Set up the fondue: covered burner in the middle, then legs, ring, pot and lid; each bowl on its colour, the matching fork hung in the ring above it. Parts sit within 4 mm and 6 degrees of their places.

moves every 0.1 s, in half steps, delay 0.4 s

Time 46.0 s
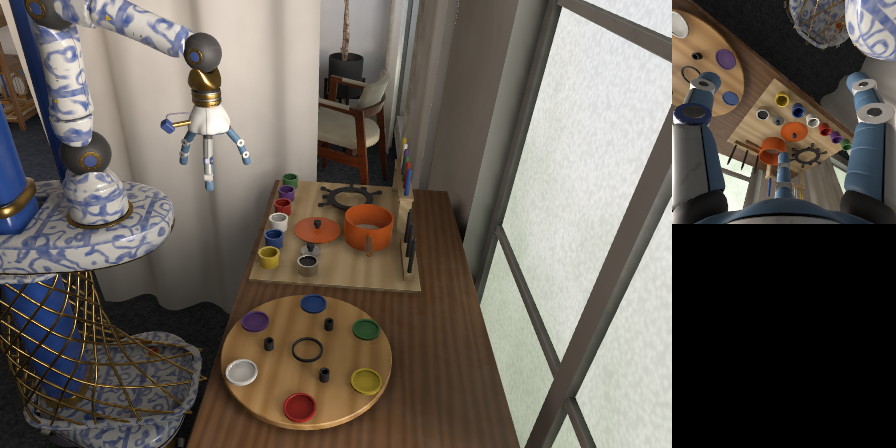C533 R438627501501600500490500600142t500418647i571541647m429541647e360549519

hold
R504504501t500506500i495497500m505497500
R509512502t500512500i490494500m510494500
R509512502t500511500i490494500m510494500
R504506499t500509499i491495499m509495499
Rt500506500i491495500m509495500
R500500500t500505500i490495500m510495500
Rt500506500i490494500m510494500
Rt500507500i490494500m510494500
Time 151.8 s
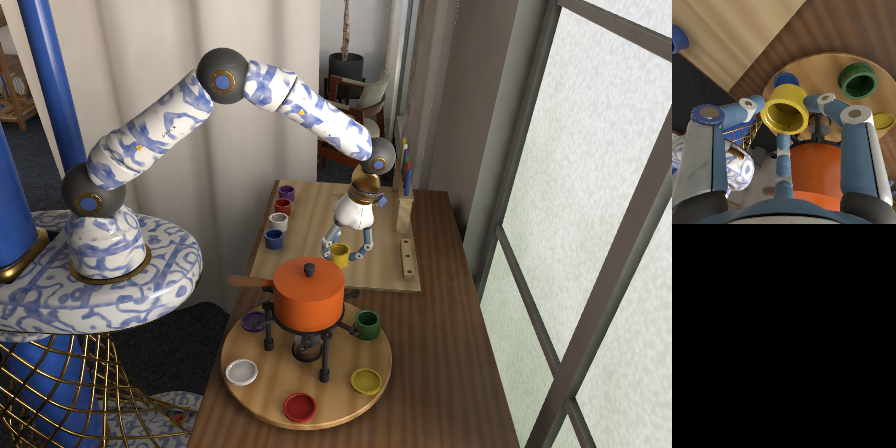C533 R514662475475597507522512403050t500467646i528517646m470516646e456568467

R536502402499512498500
R530514398499514498500
R523524396499514498500
R516536399500514500500
R510548406500514500500
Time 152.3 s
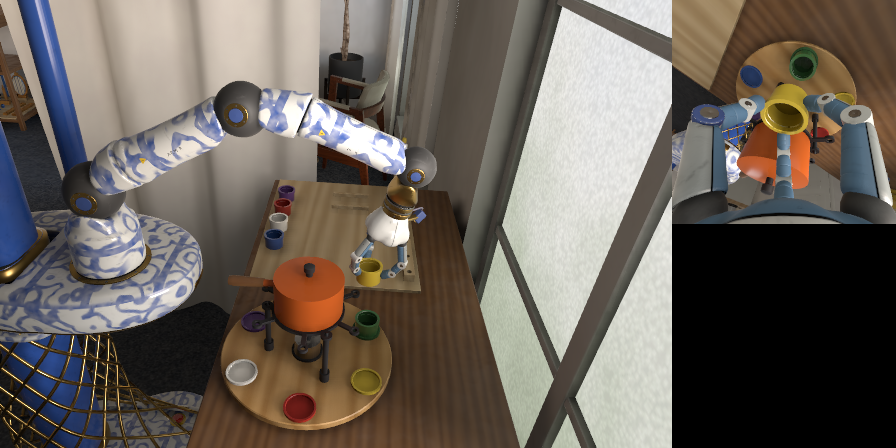C533 R528658451477597509511512401050t500467646i528517646m470516646e465581455

R500566420499512498500
R492578436499512498500m516490494
R482590460i485492494
R477592479500506500500
R474576493
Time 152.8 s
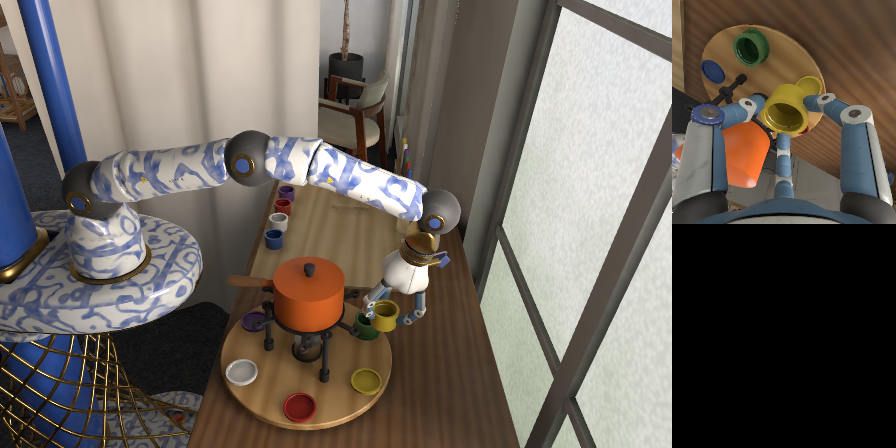C533 R533667425478597512498512401050t500467646i528517646m470516646e469597440

R478554498
R487528501
hold
hold
hold
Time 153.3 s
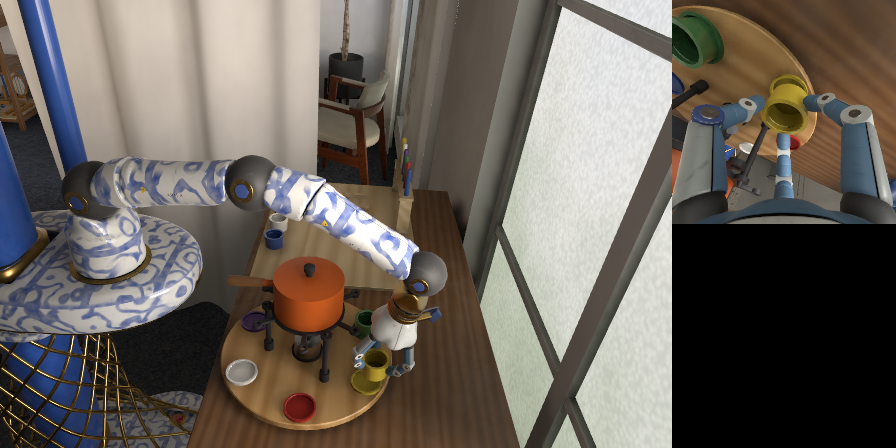C533 R528689417479597514492513401050t500467646i528516646m470516646e470601437

R498498501
R497502503
R493504505
R495506504
R499506503
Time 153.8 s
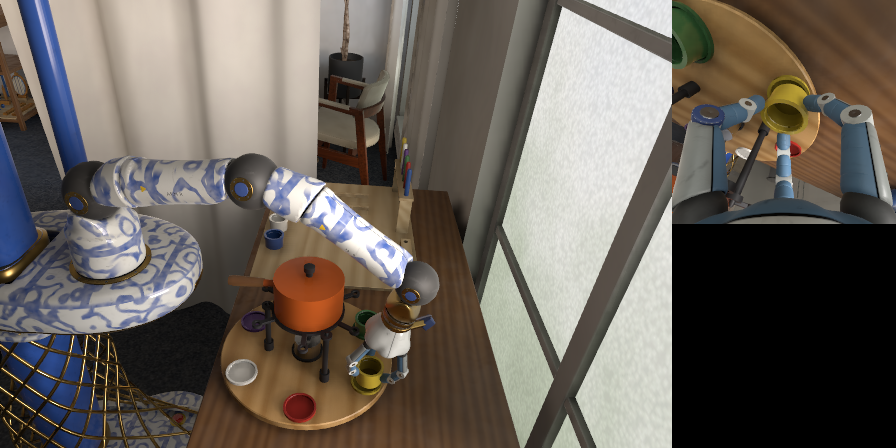C533 R527691418479597514493512401050t500467646i528516646m470516646e470600437

R500510500
R500508500
R500506500
R500506500
hold
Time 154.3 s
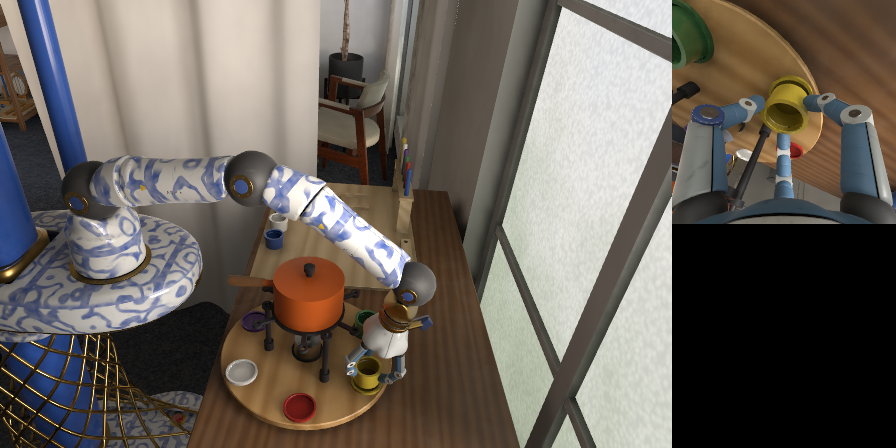C533 R526693418479597514493512401050t500467646i528516646m470516646e470600438

hold
hold
R498502501
R498504501t500509497i489494496m512493496
R498504501t500503499i496498499m504498499
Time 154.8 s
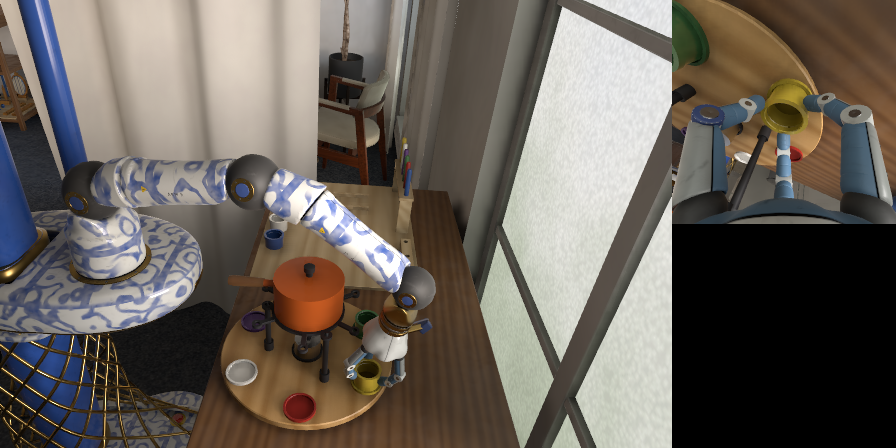C533 R526694418479597514493512401050t500467646i528516646m470516646e470601437

Rt500499500i501500500m499500500
Rt500499500i501501500m499500500
Rt500498500i501501500m498501500
Rt500498500i502501500m498501500
Rt500497500i502501500m498501500
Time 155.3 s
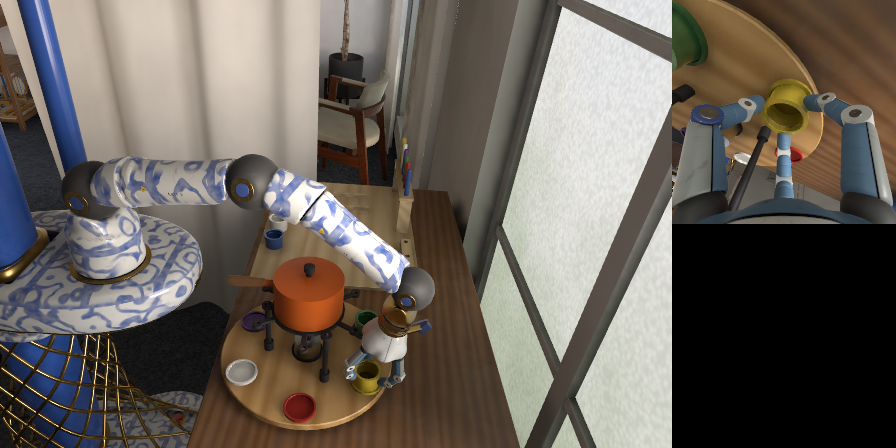C533 R526695418479597514493512401053t500466646i530517646m469517646e470601437

hold
R500494500t500497500i503502500m498501500
R503474497t500493500i506504500m495504500
R510454498
R529448508499496498500m496503500
R546456525500490496500
R556470553503480490500
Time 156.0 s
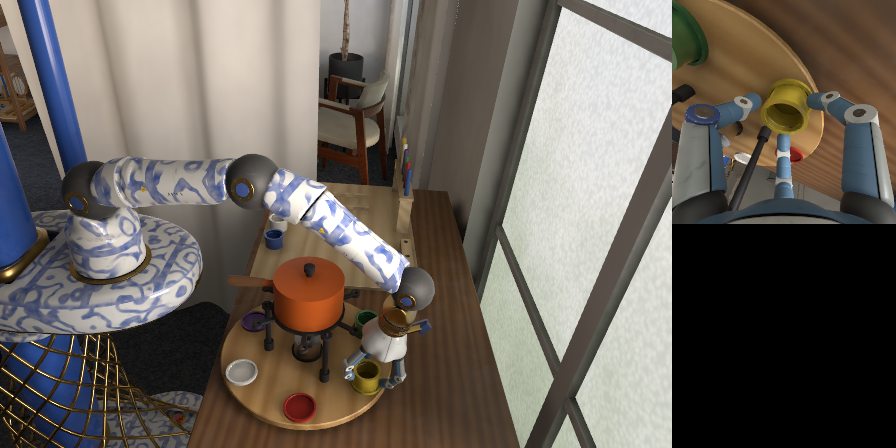C533 R526693418479597514493512401063t500461646i534520646m466519646e470600437

R553478580504472488500
R539484597503468486500
R521486606500466485500
R506486612500466485500
R495486612500468485500
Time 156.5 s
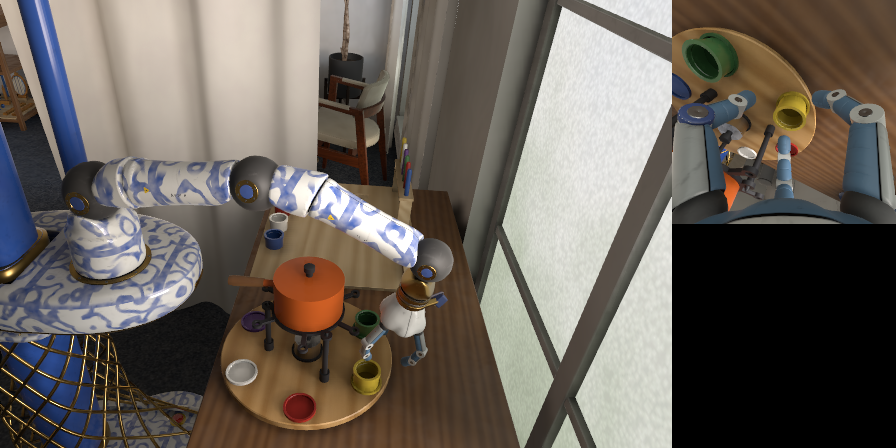C533 R537683428483598512507513401071t500456646i538522646m462522646e471603442

R487488613501468487500
R480490611499468487500
R470494609499468487500
R463496607499468487500
R455496604497468488500e468450543
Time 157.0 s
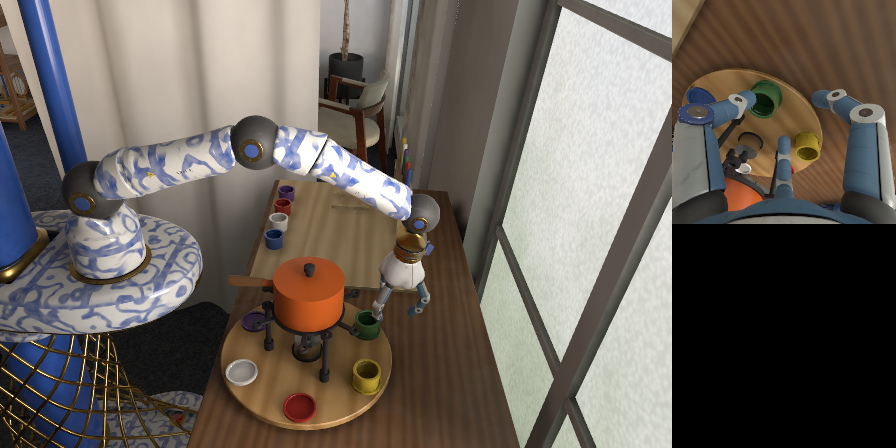C533 R539680457493599509537511408072t500456646i538522646m462522646e468587458

R453498603497470488500
R446500601497470488500
R442502598496470491500
R440502597494470491500
R439502595494470491500
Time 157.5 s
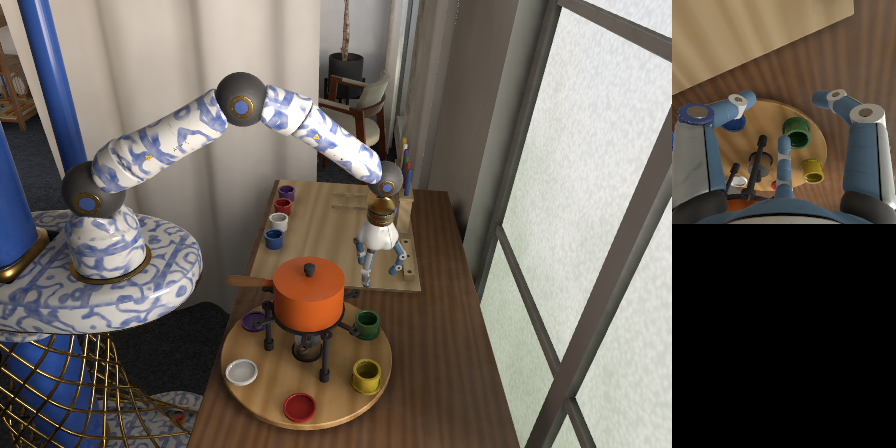C533 R529679485503600506563503422072t500456646i538522646m462522646e459574471

R436502594496470489500
R438502594496470489500
R436504594494470491500
R437504596493472492500
R436504594492472490500
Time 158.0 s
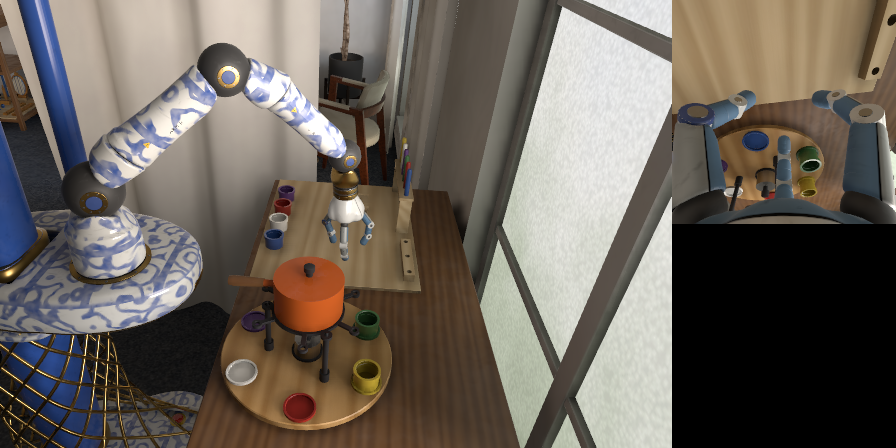C533 R514680511511599504581493442072t500456646i538522646m462522646e449566484

R439504595492470490500
R439504595492470490500
R440506597490472491500
R440506597490474491500
R442506597493476492500
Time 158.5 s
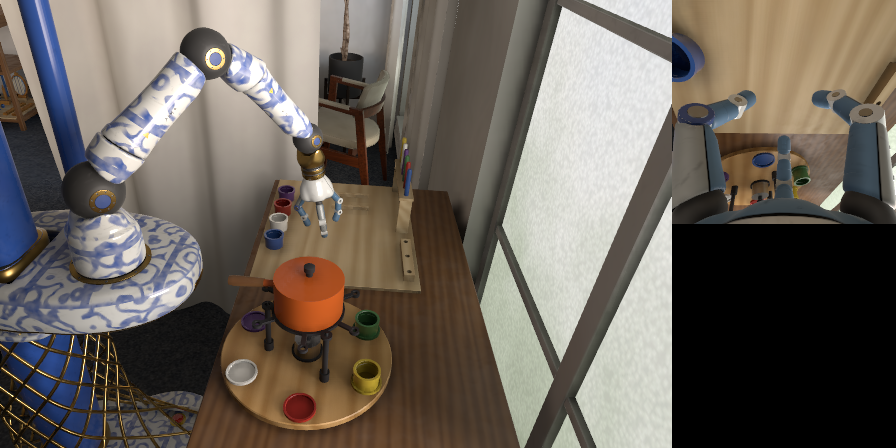C533 R497681536519598501593482467072t500456646i538522646m462522646e438564500

R443508594496482495500
R443510594497486497500
R444516598497492497500
R450522591499496498500
R463524575
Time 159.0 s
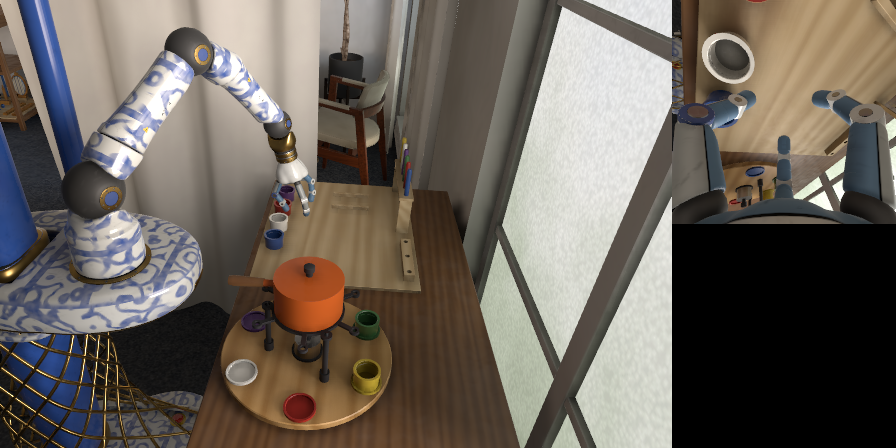C533 R482683561526597499596474490072t500456646i538522646m462522646e426569515

R474520553500498500500
R485512527
R495504509
R502498499502500499500
hold
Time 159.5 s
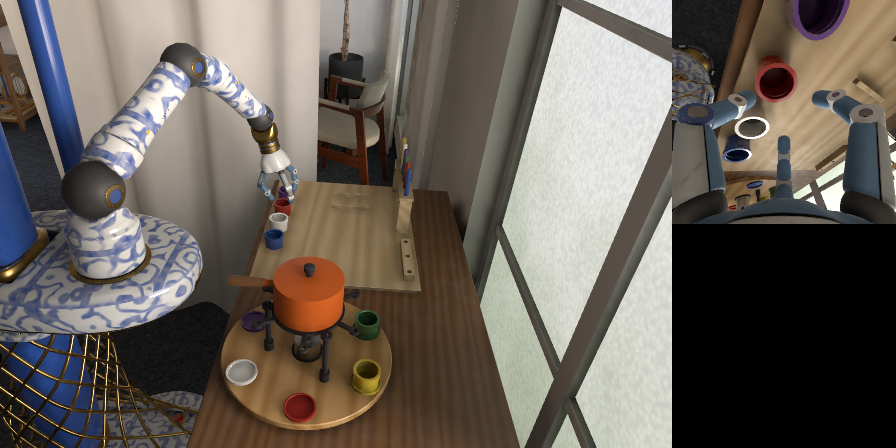C533 R470688582527596498596473494072t500456646i538522646m462522646e420580526

R500502500
R497518503
R496534506t500502501i498499501m502499501
R496540506t500508501i493496501m507496501
R499536503t500512500i490494500m510494500
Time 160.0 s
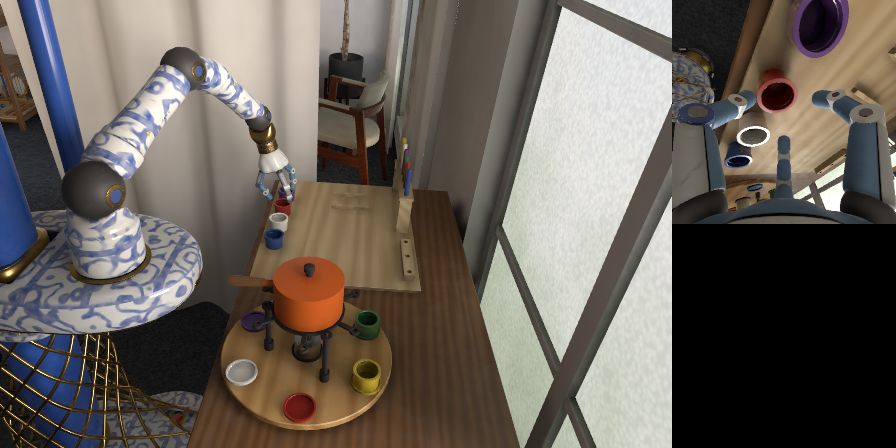C533 R470688583528596498596472495072t500456646i538522646m462522646e419581527

R500522500t500512500i489494500m511494500
Rt500513500i489493500m511494500
Rt500502499i497498499m503498499
Rt500506497i491494496m510494496
Rt500511494i484490492m516490492
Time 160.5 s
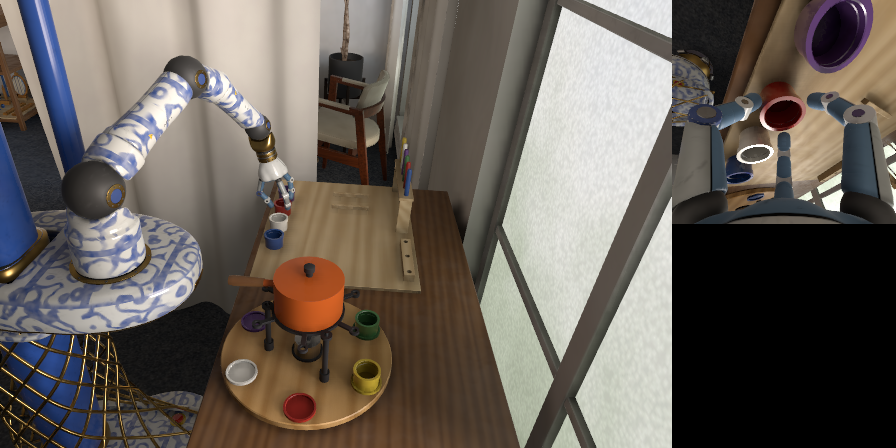C533 R469697585528596498596472494053t500466647i530518647m470518647e420587530

Rt500513495i483490493m517490493
R499494498i484492494m516491494
R500472496
R500446489
R499424466500498500500
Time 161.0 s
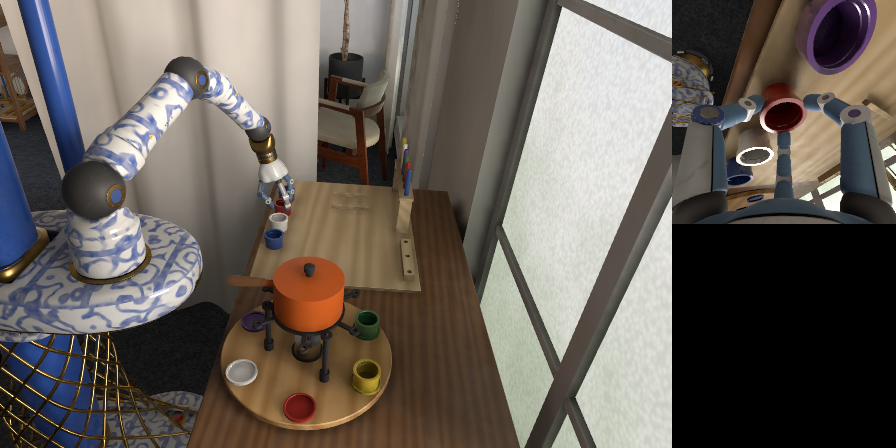C533 R469697584528596498596472494050t500467646i529516646m471516646e420587530

R500418440498496501500
R501426416499492503500
R502438402497486503500
R501450394497482503500
R499456390495480504500
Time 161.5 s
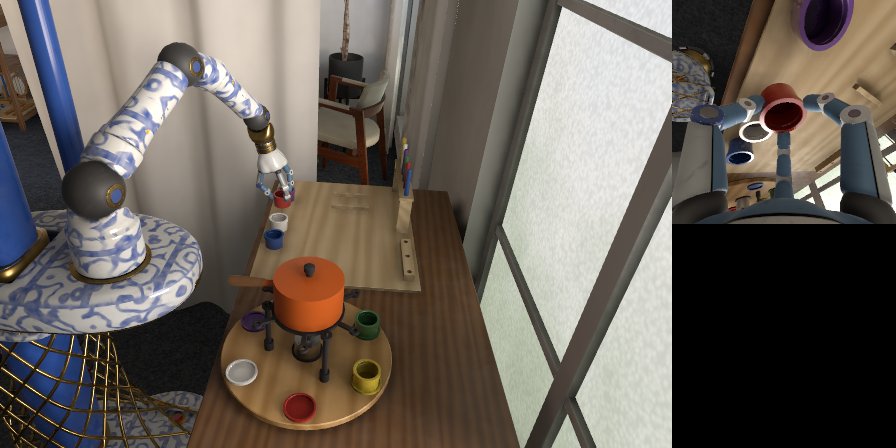C533 R469683578528596499596472496050t500467646i529516646m471517646e418574523

R498462387496478506500
R498464387496474506500
R498466387498474505500
R498468387497474503500
R498470387497474503500
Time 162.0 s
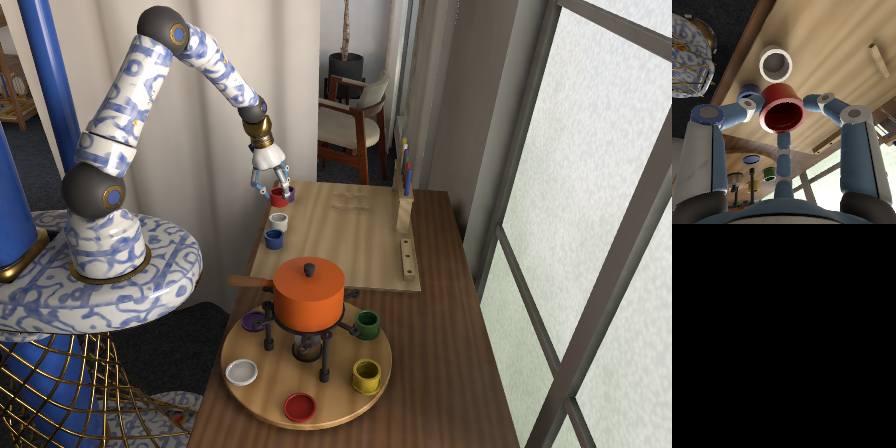C533 R469670551525597502596475512050t500467646i529516646m471517646e417554502

R496470387496476506500
R496468387496476506500
R496468387497474503500
R495468390499474503500
R495466390499476503500
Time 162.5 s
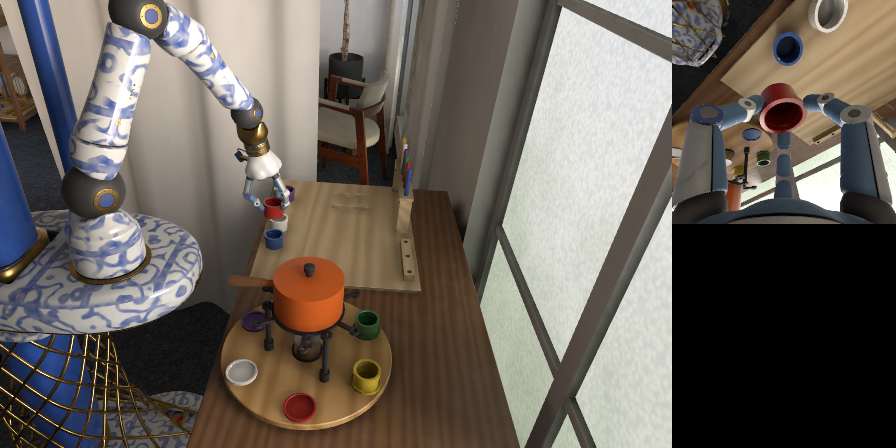C533 R468662522521598506591478535050t500467646i529516646m471517646e414542479

R496466387497476503500
R495466390497474503500
R494466388499474503500
R494466388499476503500
R494466388499476503500
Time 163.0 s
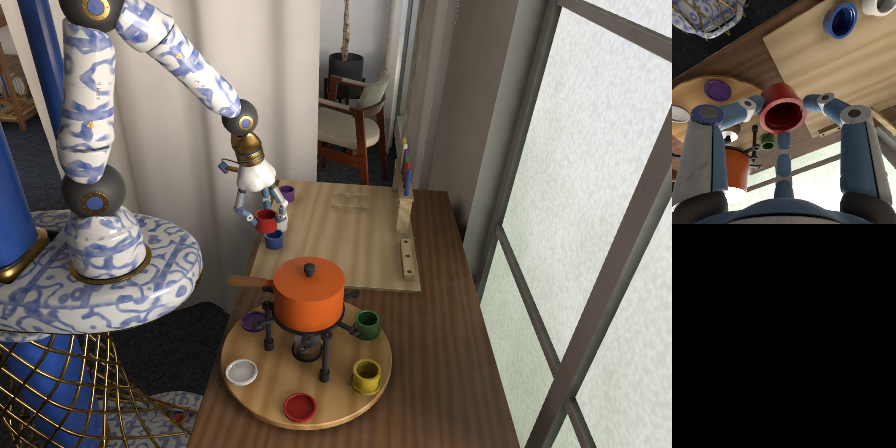C533 R467653493517598510581480555050t500467646i529516646m471517646e401537463

R494468388499474503500m515490494
R496472387501474502500
R497476385501474502500
R501484383499474503500
R505492384498474501500
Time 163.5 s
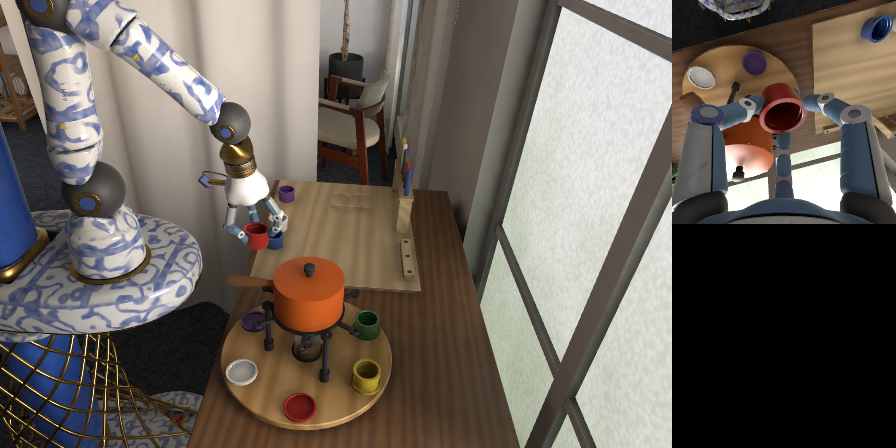C533 R465645464513598514566481572050t500467646i529516646m471516646e391536457

R510508386500472500500
R517522386500470500500
R525536391500472500500
R530548398500472500500
R534560407502472499500
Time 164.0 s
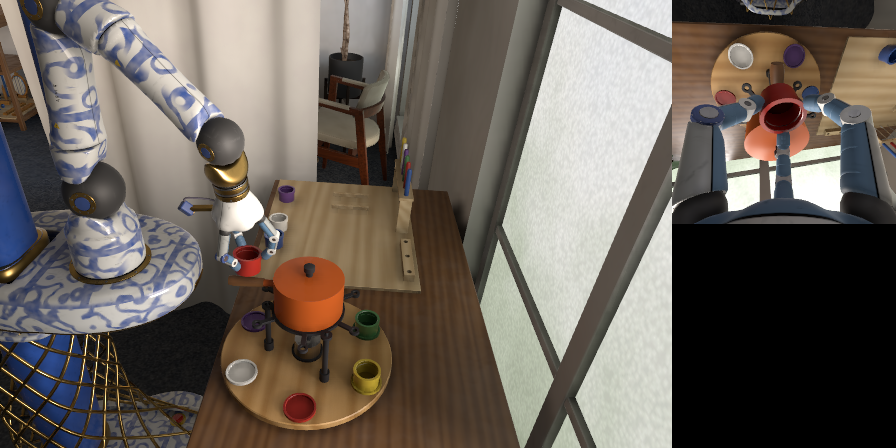C533 R466641435509598518547480586050t500467646i529516646m471516646e399536454

R539570413502472499500
R543578425502474499500
R547586434501476497500
R548592448501480497500
R550594463501486497500
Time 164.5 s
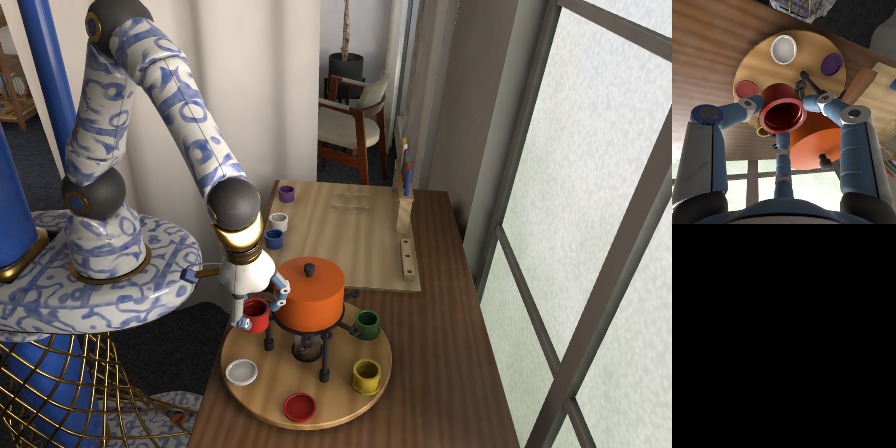C533 R473655409504597522523477595050t500467646i529516646m471516646e427545444

R553598483499490498500m516492494
R552596501e559570481
R543578515
R532556520
R517530515
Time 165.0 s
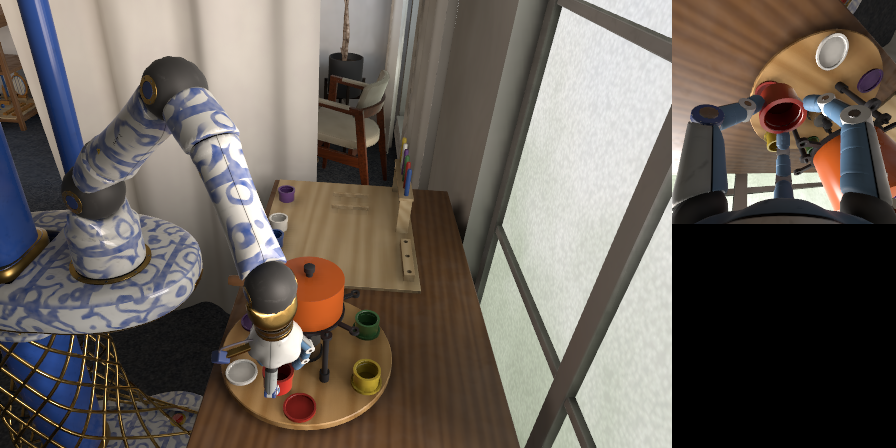C533 R486678397501597525507475597050t500467646i529516646m471516646e446564429

R507510506499500498500
hold
hold
hold
R500502504
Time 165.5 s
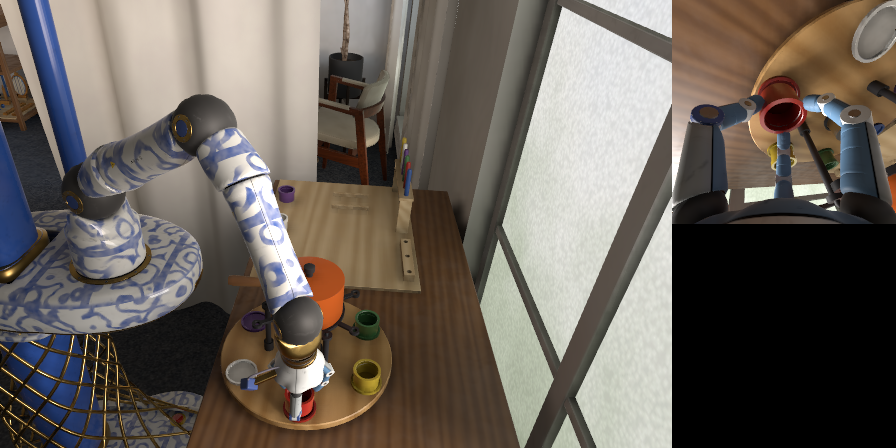C533 R493691400501597524506476597050t500467646i529516646m471516646e454573428

R499504509499500498500
R500506506
R501508502
R499510498
R500508500
R500506500
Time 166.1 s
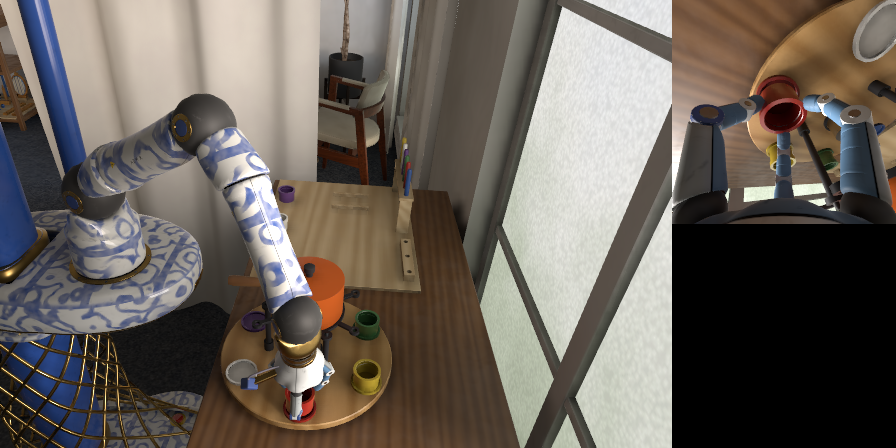C533 R493692401502597524506476597050t500467646i529516646m471516646e453573428

R500506500
R500504500
hold
hold
hold
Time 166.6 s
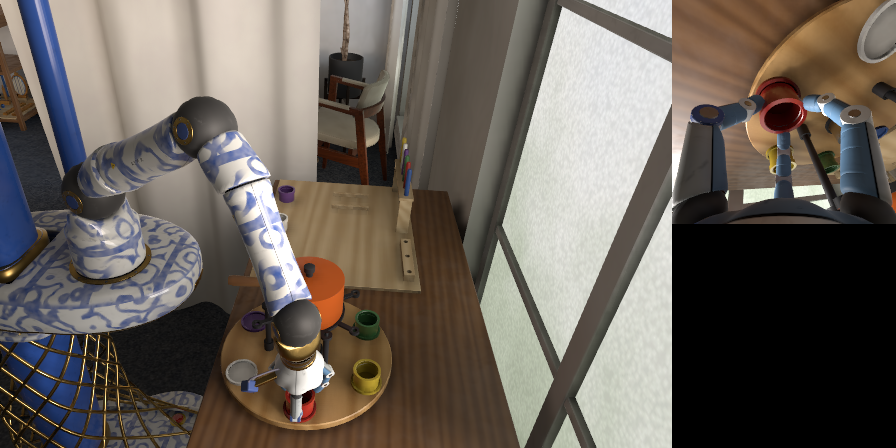C533 R493694401502597524506476597050t500467646i529516646m471516646e454574428

hold
Rt500506499i492496498m508495498
Rt500500499i499500500m501500500
Rt500499500i501500500m499500500
Rt500499500i501501500m499501500
Rt500498500i502501500m499501500
Rt500498500i502501500m498501500
Rt500498500i502501500
hold
R499486498t500495500i505503500m496503500
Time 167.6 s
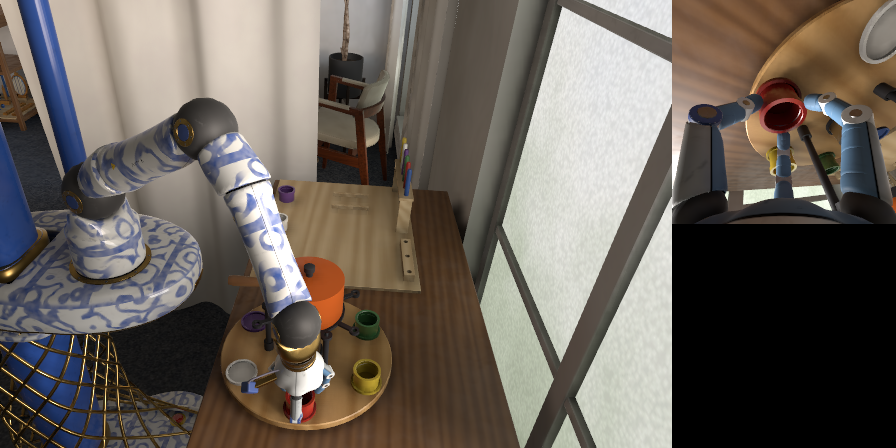C533 R493694401502597524506476597055t500465646i530517647m469517647e454574428

R499462496t500493500i506504500m494504500
R496434491
R491410484
R483396483e461448522
R472394490
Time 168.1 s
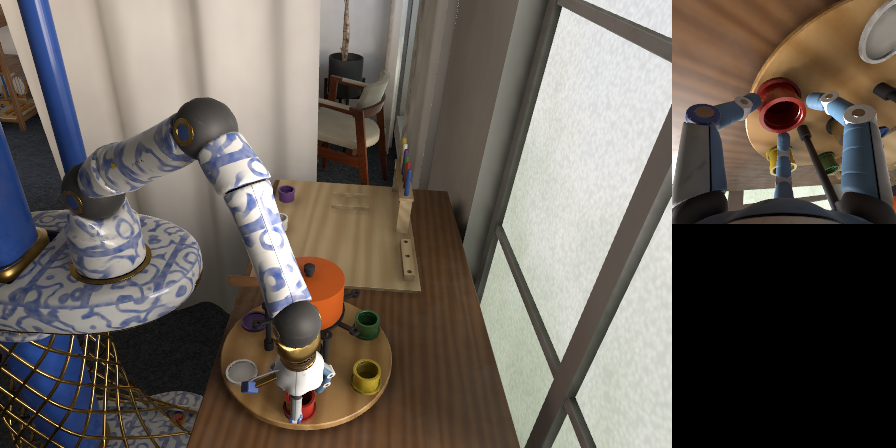C533 R493692401502597524506476597062t500460646i534519647m466519647e453572428

R461396500
R453396506
R447400513
R444402516
R450414516
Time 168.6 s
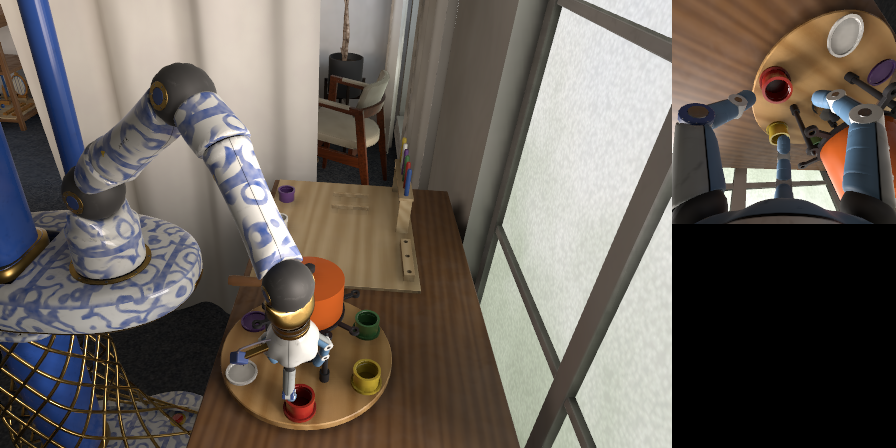C533 R489668398503597524506476597072t500456646i538522647m462522647e441558434

R460432512
R474458506
R488482503
R498496501
hold
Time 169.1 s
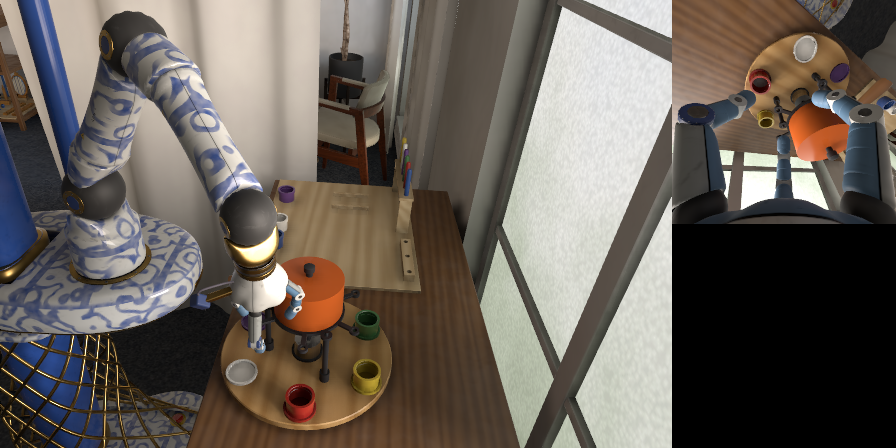C533 R475643401503597523506476597072t500456646i538522647m462522647e424545441

hold
B500502500
B500506500
B500512500
B500519500
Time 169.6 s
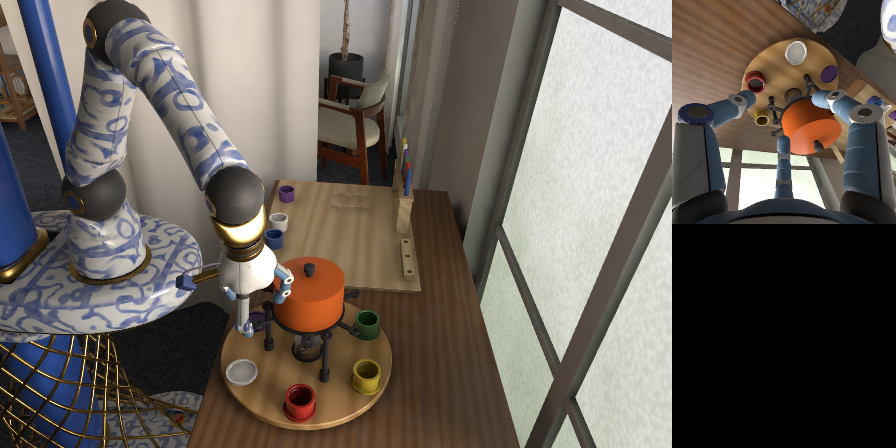C533 R473640402502597524506476597072t500456646i538522647m462522647e422544442

B500526500
B500531500
B500537499
B500541499
B500546500
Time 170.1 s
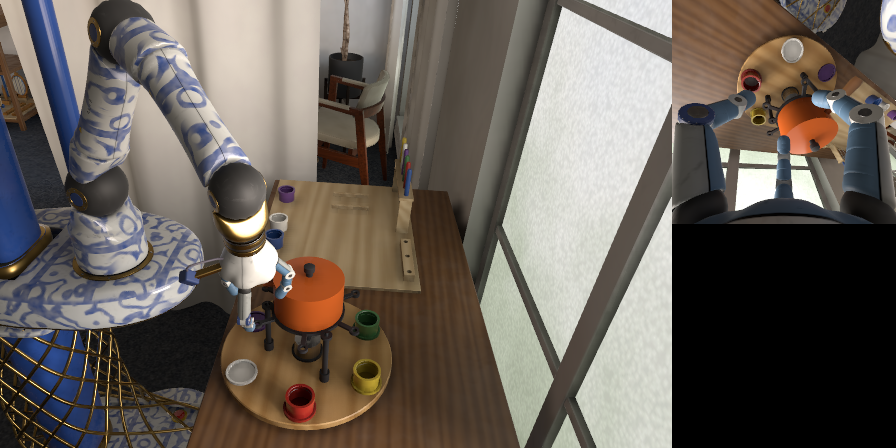C533 R473640408502597524506476597072t500456646i538522647m462522647e423544449

B500549500
B500554499
B500555499
B500556500
B500557500
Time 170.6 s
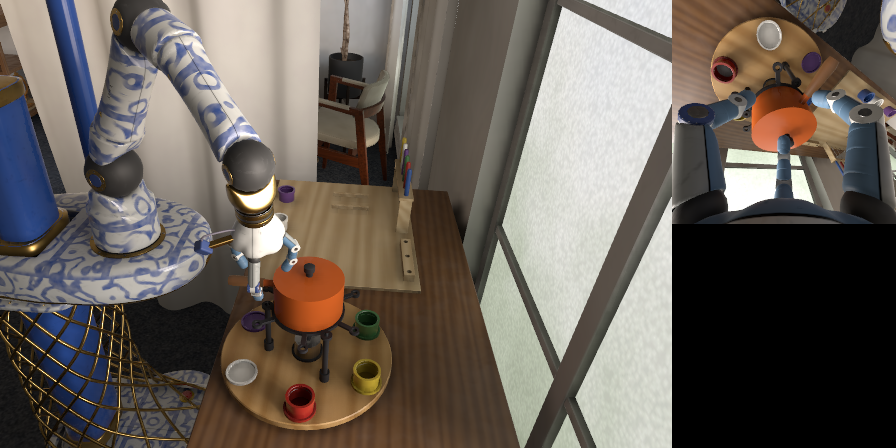C533 R475640429502597524506476597072t500456646i538522647m462522647e424544471

B500558499
B500557499
B500555500
B500552500
B500549500
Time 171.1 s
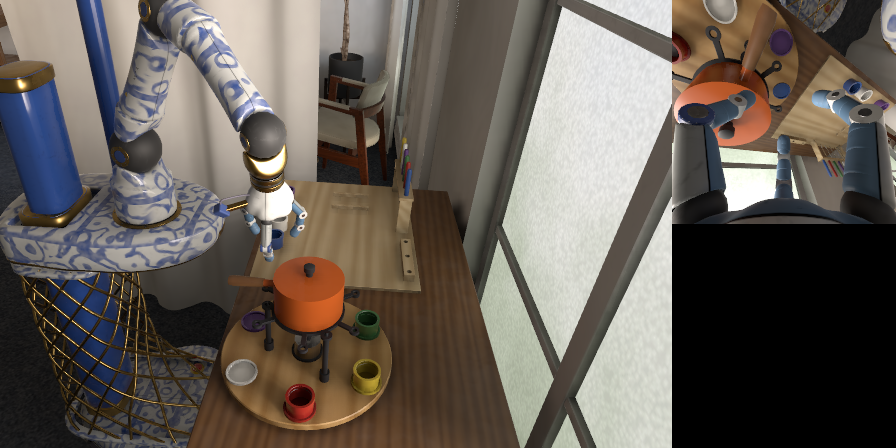C533 R476640458502597524506476597072t500456646i538522647m462522647e426544501

B500546499
B500541499
B500536500
B500530500
B500525500
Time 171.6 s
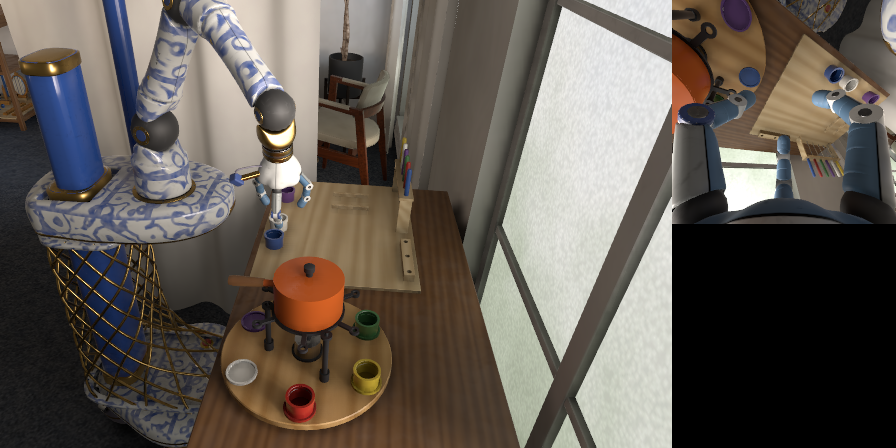C533 R478640486502597524506476597072t500456646i538522647m462522647e428544528

B500518500
B500512500
hold
hold
hold
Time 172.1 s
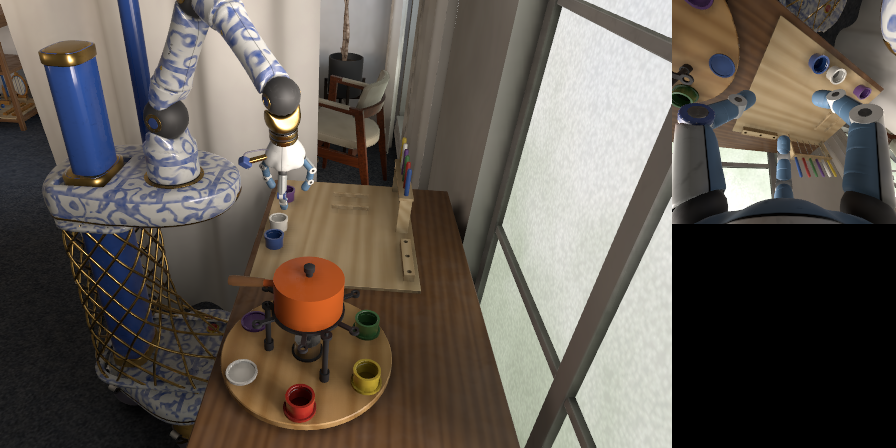C533 R479640502502597524506476597072t500456646i538522647m462522647e429544543

hold
hold
hold
hold
R498510522
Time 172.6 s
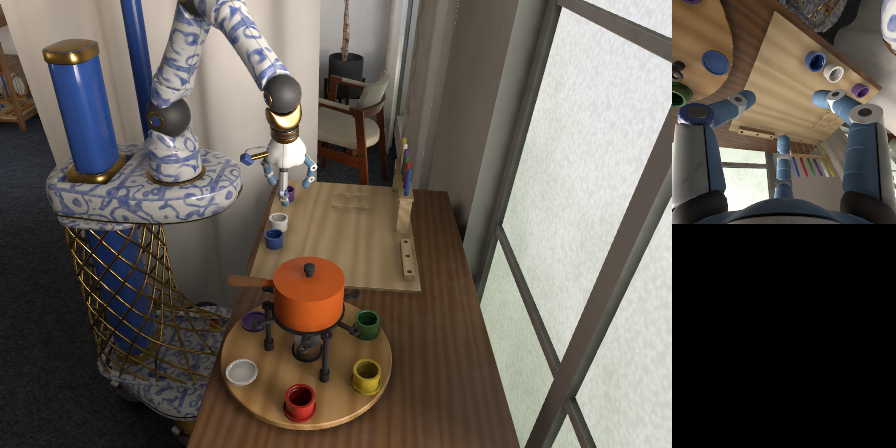C533 R479640504502597524506476597072t500456646i538522647m462522647e429544544

R496520549
R493530574496504500500
R493538589494508500500
R492542598489512500500
R491542599485514500500
